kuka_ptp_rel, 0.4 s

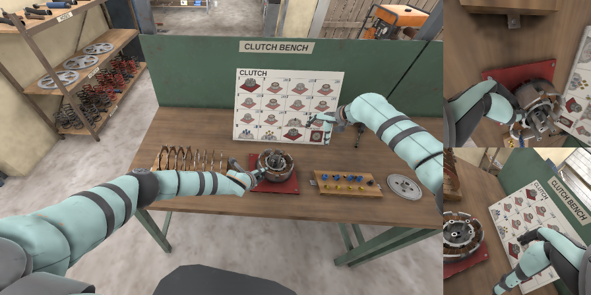R joints 61 40 -49 53 95 -62 -2, 643 -233 217, 0 0 -100, 83 56 0, 81, tips 13 -10 103, 18 89 104, 3 90 105. L joints 51 14 -81 61 13 -25 -112, 543 -75 79, 75 -67 1, -1 0 100, 0, tips 13 -32 104, 14 -46 105, 6 -37 55. Torso joints 422. Base. Head 11 47. Camera 75 13 704, 66 13 -74, 19 -98 0

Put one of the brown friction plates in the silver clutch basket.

L: PTP_REL {A1 -0.49, A2 1.42, A3 0.24, A4 2.66, A5 -0.03, A6 -1.37, A7 0.41}
L: GRIP(3.3)
L: SET_thumb({thumb_x -0.2, thumb_y 2.9, thumb_z 0.2})
L: SET_index({index_x -1.0, index_y -4.7, index_z 0.1})
